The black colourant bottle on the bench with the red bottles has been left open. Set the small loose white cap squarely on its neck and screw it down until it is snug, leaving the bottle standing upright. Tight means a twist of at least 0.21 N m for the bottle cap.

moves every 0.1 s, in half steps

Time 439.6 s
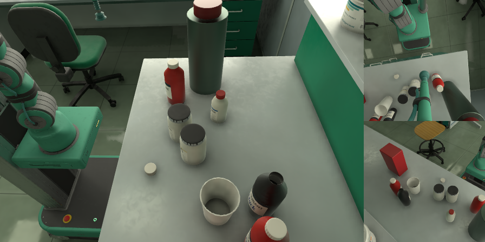C550 R434583419500600500504500600040e356558397

R499498498
R510504488501496497500
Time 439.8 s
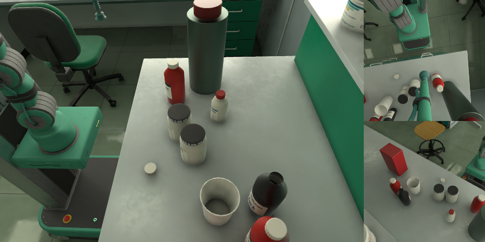C550 R434583419500600500504500600040e356558397

R525512469499488494500
R542522450498480487500
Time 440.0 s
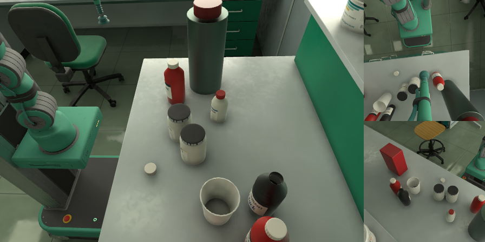C550 R438586414503600500498500600040e355558397

R556528434498474483500
R562532424496470479500
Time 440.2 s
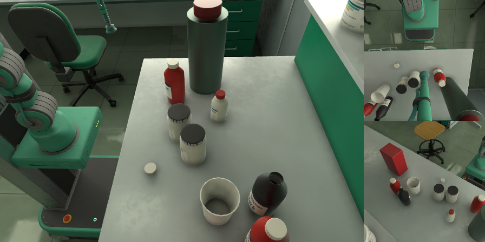C550 R445589406510600500487501599040e353558396

R566534422494468479500
R566532422492468479500
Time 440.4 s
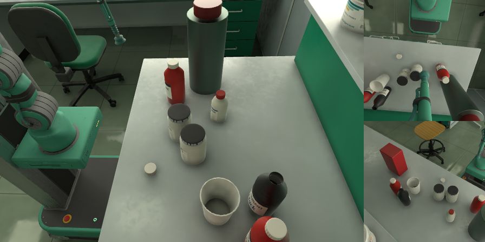C550 R452593398517598500475504597040e352558396

R566534422492470479500
R566534422491470478500
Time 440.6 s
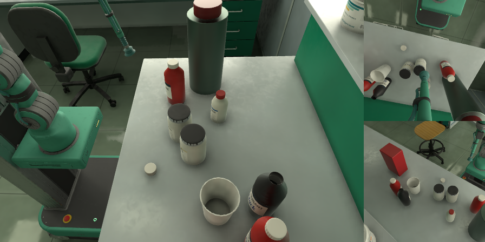C550 R459597389524597500465509593040e352558397

R564532423488470477500
R565532425486470478500
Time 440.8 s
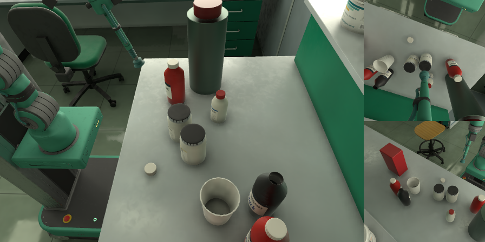C550 R466601381532595500455516588040e352559397

R567534424486470480500
R566536422486472480500
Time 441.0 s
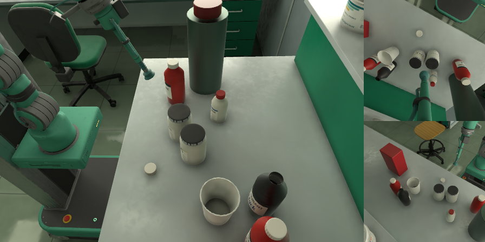C550 R472604374537593499448521583040e354559396

R567536424485472479500
R565534425482472478500
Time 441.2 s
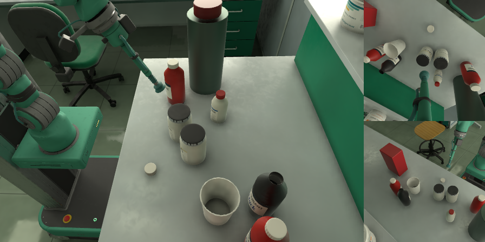C550 R479608366544590499442529576040e357559396

R565534425482474478500
R567534424482474478500
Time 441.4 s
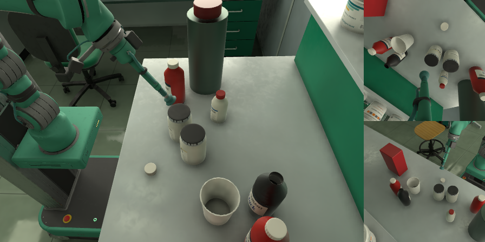C550 R488613355552585499436540565040e360559394

R567536424480474479500
R568536425478474480500
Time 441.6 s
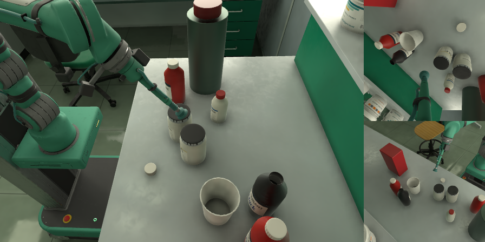C550 R496617347558581498433549555040e364560392

R568536425478476480500
R568536427478476478500
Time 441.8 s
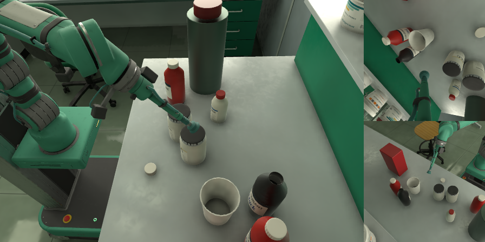C550 R501620340563578498432556547040e369561388

R568538430478476478500
R569538429476478479500
